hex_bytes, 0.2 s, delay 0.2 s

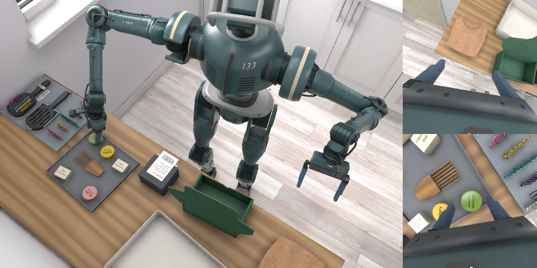R -455 1309 793, -26 95 -15, -53 -1 85, 73. L 375 1099 451, -22 83 -51, -92 -1 39, 110. Base. Camera 1380, 0 86 52, 100 0 0

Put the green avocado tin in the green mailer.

7DF80285E800800800643800800800800800800000800800800
